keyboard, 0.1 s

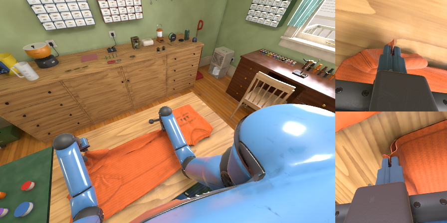R -28 755 495, -6 99 13, 32 14 -94, 3. L -490 681 310, -23 93 29, 83 4 56, 4. Base. Head -29 49. Camera 826, 0 75 66, 100 0 0

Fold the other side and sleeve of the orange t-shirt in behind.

R> d1 r1 s1 x3 L> d1 r2 s3 z2
